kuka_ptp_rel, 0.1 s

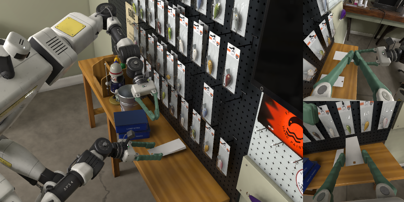R joints 97 8 -84 97 -4 -48 -113, 657 203 160, 65 65 -39, 71 -71 0, 57. L joints -3 109 28 128 -10 -3 93, 631 275 283, 62 -61 -50, -71 -71 0, 0. Torso joints 221. Camera 989 -729 1093, -29 77 -56, 94 35 0

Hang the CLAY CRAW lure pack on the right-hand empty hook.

R: PTP_REL {A1 0.01, A2 -0.39, A3 1.02, A4 3.40, A5 -1.72, A6 -3.75, A7 0.88}
R: GRIP(54.0)
L: GRIP(0.4)
